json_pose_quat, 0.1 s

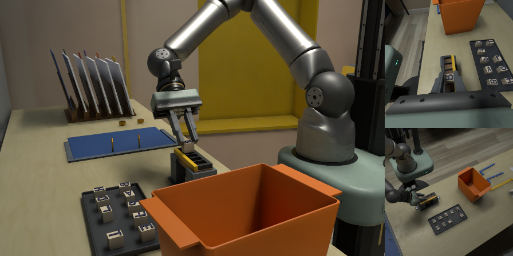R 421 -24 113, 1 72 -69, 100 -1 0, 23. Camera 703 679 360, -37 -88 -28, -92 39 -2
{"arm": {"position": [0.421, -0.024, 0.113], "rotation": [0.277, -0.652, -0.648, -0.280], "gripper": 0.023}}

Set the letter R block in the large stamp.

{"arm": {"position": [0.420, -0.024, 0.108], "gripper": 0.013}}
